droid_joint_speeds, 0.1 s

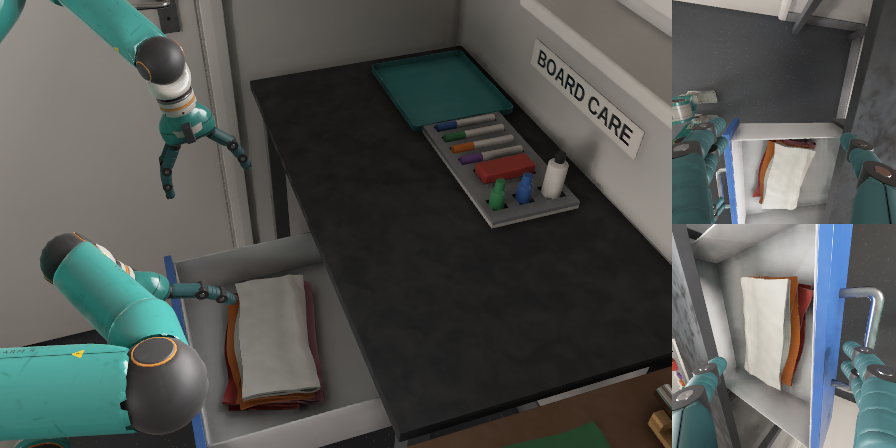R joints 113 46 -88 136 49 -94 -63, 439 -45 809, 58 2 -82, -82 -1 -58, 126, tips 0 -73 145, 12 72 147, -12 72 147. L joints 149 76 -119 114 -76 65 60, 513 217 892, 16 0 -99, 99 1 16, 125, tips 0 72 145, 12 -71 147, -12 -71 147. Torso joints 358. Base. Camera 464 -734 1622, 21 70 -68, 95 -30 -1

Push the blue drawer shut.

[-0.06, -0.08, -0.08, -0.03, -0.14, -0.03, 0.05, 0.00, 0.000, 0.000, 0.000, 0.000, 0.000, 0.000, 0.000, 0.000, 0.000, 0.01, 0.07, 0.00, 0.03, -0.01, 0.03, -0.03, 0.00, 0.000, 0.011, -0.001, 0.000, -0.018, 0.000, 0.000, -0.019, 0.000, 0.000, 0.000, 0.000, 0.00]
